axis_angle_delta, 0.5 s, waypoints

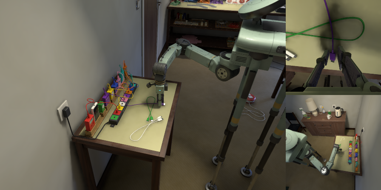R 573 233 23, -4 -1 -100, 30 -95 -1, 26. Base. Camera 200 1275 872, 35 -73 -58, -90 -43 0

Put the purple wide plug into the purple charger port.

position: 0.0 0.0 -0.7; rotation: 0.07 -0.20 -0.98 0.5; gripper: 0.0
base: 0.0 0.0 0.0
